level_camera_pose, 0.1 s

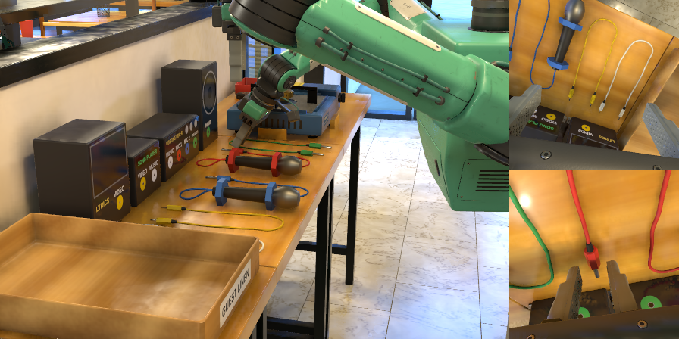R -40 507 1774, -47 87 14, -31 -1 -95, 28. L -30 238 1321, 0 100 0, -6 0 -100, 110. Base. Camera 541, 0 31 95, 100 0 0
R490627693453587514469499405028 L492560580500600500494500400110 B500500500

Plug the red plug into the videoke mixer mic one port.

R490629693
